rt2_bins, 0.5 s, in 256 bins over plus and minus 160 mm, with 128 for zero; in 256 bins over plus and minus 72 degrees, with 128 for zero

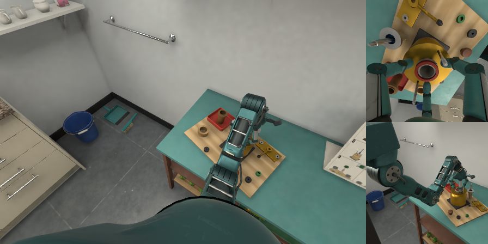R 579 -91 140, 0 0 -100, -87 49 0, 65, tips 0 -40 148, 35 20 148, -35 20 148. Base. Camera 101 27 738, 58 22 -78, 35 -93 0

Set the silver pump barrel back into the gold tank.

0 137 123 176 128 128 127 164 128 132 126 124 126 126 132 126 125 128 128 128
